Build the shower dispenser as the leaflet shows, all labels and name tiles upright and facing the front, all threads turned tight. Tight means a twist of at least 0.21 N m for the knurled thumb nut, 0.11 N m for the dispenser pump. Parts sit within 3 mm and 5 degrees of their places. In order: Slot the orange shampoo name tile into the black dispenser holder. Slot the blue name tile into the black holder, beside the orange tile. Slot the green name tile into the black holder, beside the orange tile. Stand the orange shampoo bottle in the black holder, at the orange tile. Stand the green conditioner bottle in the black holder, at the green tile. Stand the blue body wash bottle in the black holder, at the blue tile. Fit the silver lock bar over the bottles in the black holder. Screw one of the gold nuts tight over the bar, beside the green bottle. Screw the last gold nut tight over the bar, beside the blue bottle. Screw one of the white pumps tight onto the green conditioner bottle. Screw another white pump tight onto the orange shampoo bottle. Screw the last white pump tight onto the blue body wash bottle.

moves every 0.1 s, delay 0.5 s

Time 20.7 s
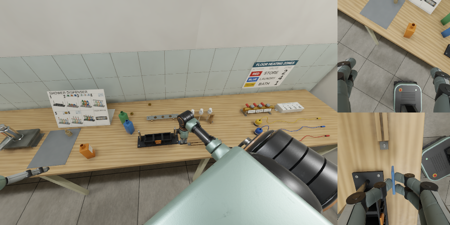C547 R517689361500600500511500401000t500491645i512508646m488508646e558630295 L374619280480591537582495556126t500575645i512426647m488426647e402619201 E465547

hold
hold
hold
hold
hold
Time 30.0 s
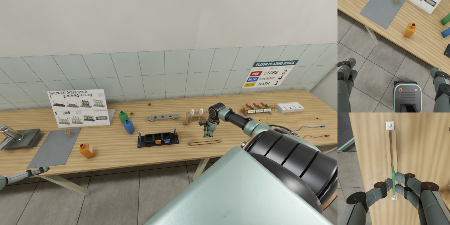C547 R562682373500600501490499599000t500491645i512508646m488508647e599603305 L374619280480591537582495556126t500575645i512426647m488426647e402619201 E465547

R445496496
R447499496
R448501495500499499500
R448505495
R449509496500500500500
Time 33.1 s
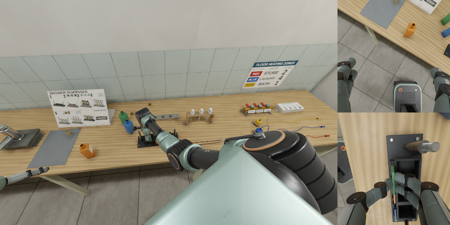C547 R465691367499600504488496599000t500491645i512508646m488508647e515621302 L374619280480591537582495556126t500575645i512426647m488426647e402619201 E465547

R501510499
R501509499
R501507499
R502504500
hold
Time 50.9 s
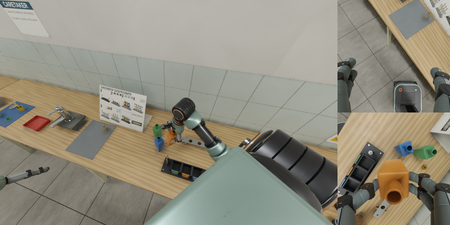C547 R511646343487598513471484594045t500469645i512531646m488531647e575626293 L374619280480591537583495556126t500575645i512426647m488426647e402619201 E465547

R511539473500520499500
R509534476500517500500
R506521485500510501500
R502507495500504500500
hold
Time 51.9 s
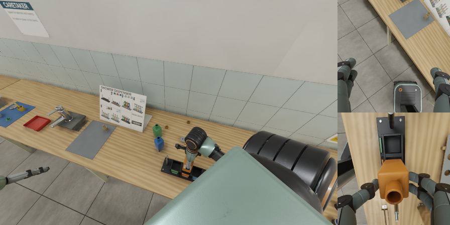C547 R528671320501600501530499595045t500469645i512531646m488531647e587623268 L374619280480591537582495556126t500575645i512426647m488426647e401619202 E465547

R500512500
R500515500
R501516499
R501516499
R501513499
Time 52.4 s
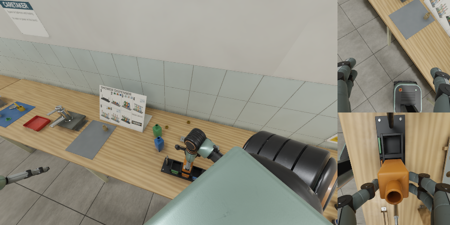C547 R528676321501600501530499595045t500469645i512531646m488531647e586624267 L374619280480591537582495556126t500575645i512426647m488426647e401619202 E465547

R501509499
R501504499
hold
hold
R500499499t500508499i500493499m500493499
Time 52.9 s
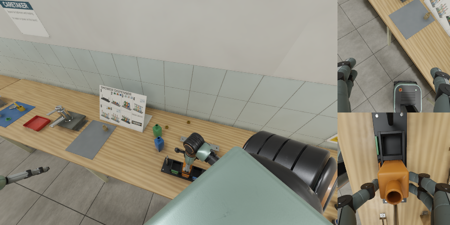C547 R528684321501600501530499595045t500469645i512531646m488531647e583626263 L374619280480591537582495556126t500575645i512426647m488426647e402619202 E465547

Rt500501500i500499500m500499500
Rt500499500i500502500m500502500
R501497500t500498500i500503500m500503500
R501483500t500497500i500504500m500504500
R500468500t500492500i500507500m500507500
R496463506500502501500t500493500i500506500
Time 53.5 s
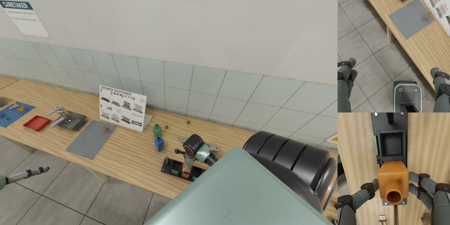C547 R528685321501600501530499595047t500468646i512531646m488531647e582626262 L374619280480591537582495556126t500575645i512426647m488426647e402619202 E465547

R490467514500505501500
R481479526500508500500
R473493537499510500500
R468499543499510500500
R467500543500510500500
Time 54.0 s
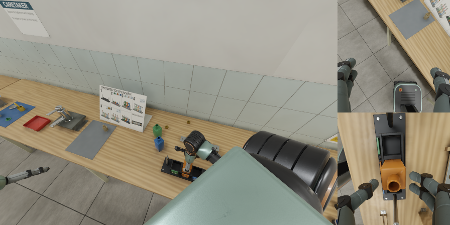C547 R527674322500600501531499595059t500461646i512538646m488538647e585624268 L374619280480591537582495556126t500575645i512426647m488426647e402619202 E465547

R468499542501510500500
R469498542501510500500
R470499542500510500500
R470500541500510500500
R469501542501510500500
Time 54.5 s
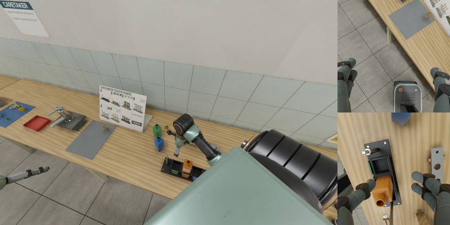C547 R511669343500600500549500587063t500459646i512539646m488539647e564632283 L374619280480591537582495556126t500575645i512426647m488426647e402619202 E465547

R469502542501510501500
R470503542501510501500
R470505541501510500500
R473506537501509500500
R479505530501507501500
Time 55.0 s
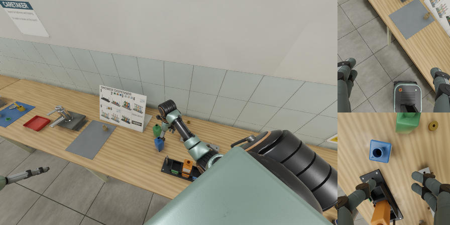C547 R495670365501600499563500578063t500459646i512539646m488539647e539628301 L374619280480591537582495556126t500575645i512426647m488426647e402619201 E465547

R488502518501504501500
hold
hold
R502499498
R501501499
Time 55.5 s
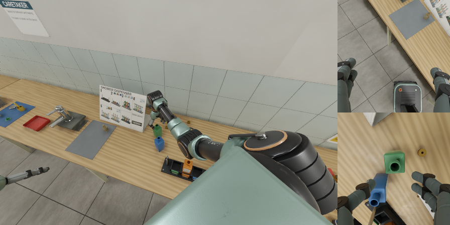C547 R480672386500600499575500566063t500459646i512539646m488539647e522614318 L374619280480591537582495556126t500575645i512426647m488426647e402619201 E465547

R501510499500499500500
R501518499
R502522498500499500500
R502522498500498500500
R503522497
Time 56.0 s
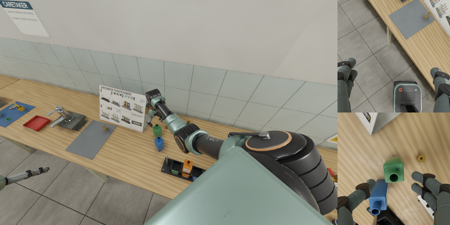C547 R479673387500600500576500565063t500459646i512539646m488539647e521612319 L374619280480591537582495556126t500575645i512426647m488426647e402619201 E465547

R502519498501499500500
R501511498501499500500
R501502499
hold
hold
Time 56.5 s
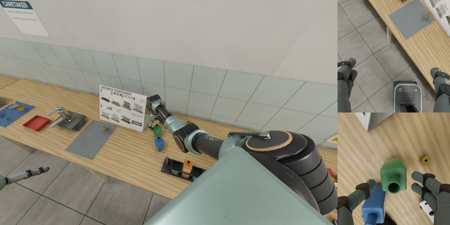C547 R480685387500600500574500567063t500459646i512539646m488539647e520611319 L374619280480591537582495556126t500575645i512426647m488426647e402619201 E465547

hold
hold
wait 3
R502498499t500505500i500495500m500495500
hold
Rt500505500i500495500m500495500
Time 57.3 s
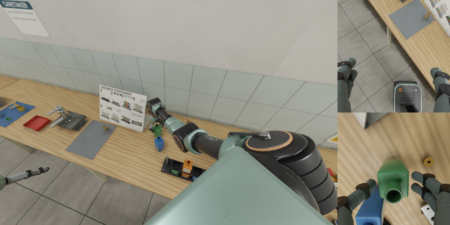C547 R480688387500600500574500568063t500459646i512539646m488539647e520611320 L374619280480591537582495556126t500575645i512426647m488426647e402619201 E465547

Rt500505500i500495500m500495500
Rt500505500i500495500m500495500
Rt500505500i500495500m500495500
Rt500505500i500495500m500495500
Rt500503499i500498499m500498499
R501498499t500510498i500494499m500493499
R502495498500498500500t500516495i500489497m500489497
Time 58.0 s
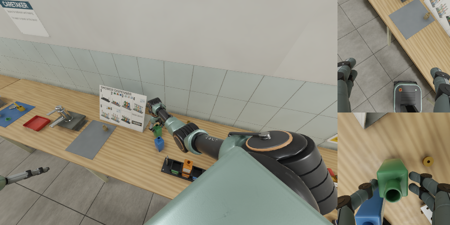C547 R480688387500600500574500568049t500466646i512533647m488533647e520611319 L374619280480591537582495556126t500575645i512426647m488426647e402619201 E465547

R506488496500489500500t500518495i500488497m500487497
R513483495500478500500i500486497m500486497
R521483492500464500500
R527484489500453500500
R530486488499448500500
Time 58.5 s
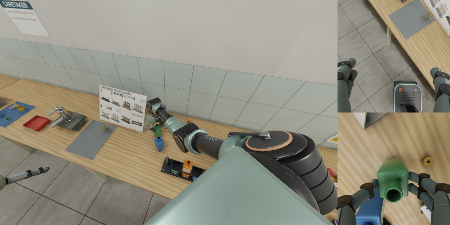C547 R480687386500600500573500568045t500469645i512531646m488531647e520612319 L374619280480591537582495556126t500575645i512426647m488426647e402619201 E465547

R529487489499448500500
R528489487500447500500
R526491485500447500500
R526493482500446499500
R525494480500447500500
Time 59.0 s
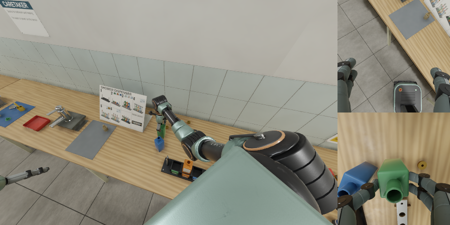C547 R492678382500600500502500600045t500469645i512531646m488531647e532620313 L374619280480591537583495556126t500575645i512426647m488426647e402619201 E465547

R522496478499449500500
R521497476499448499500
R519496474500447499500
R516495473500447500500
R513492471500447500500
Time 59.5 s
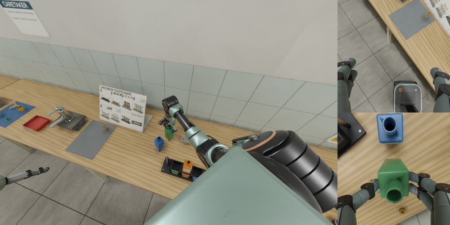C547 R505675374499600501423499564045t500469645i512531646m488531647e548626306 L374619280480591537582495556126t500575645i512426647m488426647e402619201 E465547

R511491470500447500500
R510490470499447500500
R508490471499449499500
R506492469500452500500
R502495468500461500500
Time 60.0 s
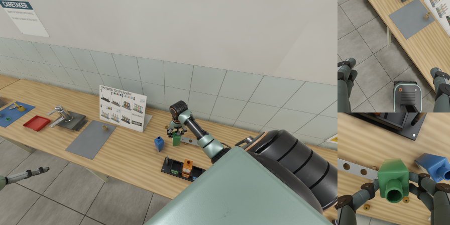C547 R514672360500600501404500471045t500469645i512531646m488531647e562628297 L374619280480591537582495556126t500575645i512426647m488426647e402619201 E465547

R497499463500477500500
R492503459
R490506459
R490505464
R494503479
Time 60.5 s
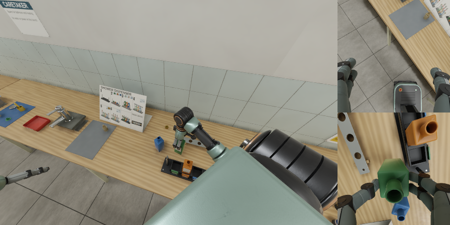C547 R517668342500600501467500405045t500469645i512531646m488531647e570629287 L374619280480591537582495556126t500575645i512426647m488426647e402619201 E465547

hold
R501500500499500500500
hold
hold
hold
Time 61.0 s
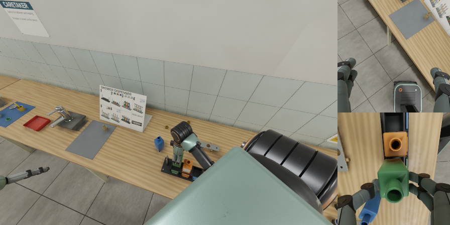C547 R513671326500600501470500405045t500469645i512531646m488531647e562633266 L374619280480591537582495556126t500575645i512426647m488426647e402619202 E465547

hold
R500499498
R500500499
hold
hold
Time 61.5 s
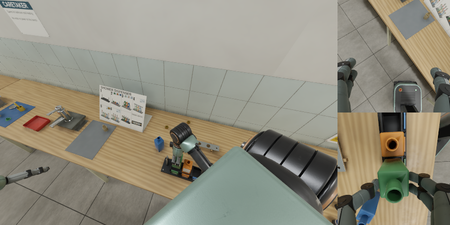C547 R513671325500600500470500405045t500469645i512531646m488531647e561633265 L374619280480591537582495556126t500575645i512426647m488426647e402619202 E465547

hold
hold
R500504499
R500508500499500500500
R500509500
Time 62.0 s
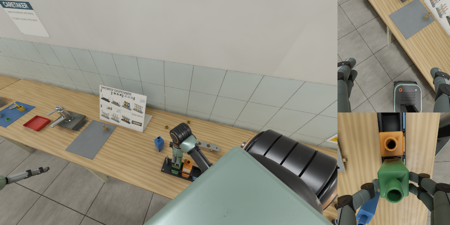C547 R513671325500600500470500405045t500469645i512531646m488531647e561633265 L374619280480591537582495556126t500575645i512426647m488426647e402619202 E465547

R501510500
R501512499
R501515499
R501516499
R501516500
R500513500
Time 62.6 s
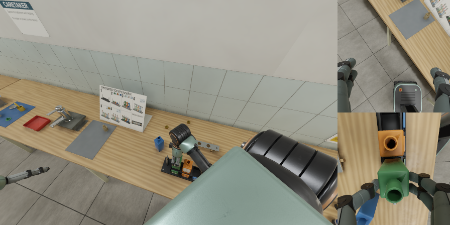C547 R512675325500600499470499405045t500469645i512531646m488531647e560633265 L374619280480591537582495556126t500575645i512426647m488426647e402619202 E465547

R500509499
R501504499
hold
hold
hold
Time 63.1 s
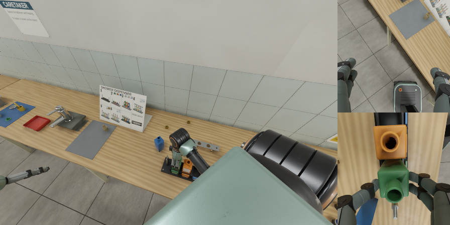C547 R512684325500600499470499405045t500469645i512531646m488531647e560633263 L374619280480591537582495556126t500575645i512426647m488426647e402619202 E465547

hold
hold
R501499501
hold
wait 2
Rt500508499i500493499m500493499
